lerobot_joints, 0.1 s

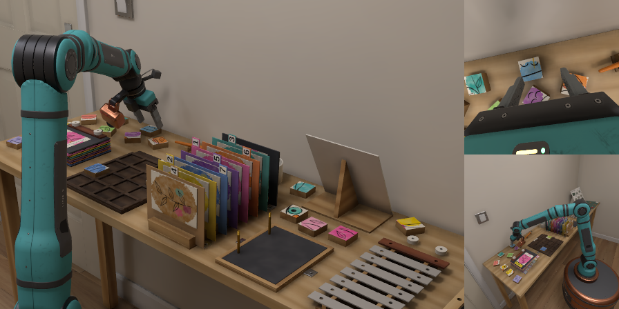R joints -22 10 101 -16 49 -141, 781 236 56, 40 -7 -91, -16 -99 0, 74. Camera -798 -1003 817, 79 47 -40, 51 -86 0
{"j1.pos": -21.7, "j2.pos": 10.0, "j3.pos": 101.0, "j4.pos": -16.2, "j5.pos": 49.1, "j6.pos": -140.6, "grip.pos": 67}

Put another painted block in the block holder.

{"j1.pos": -22.8, "j2.pos": 12.7, "j3.pos": 98.7, "j4.pos": -18.0, "j5.pos": 47.5, "j6.pos": -138.6, "grip.pos": 67}
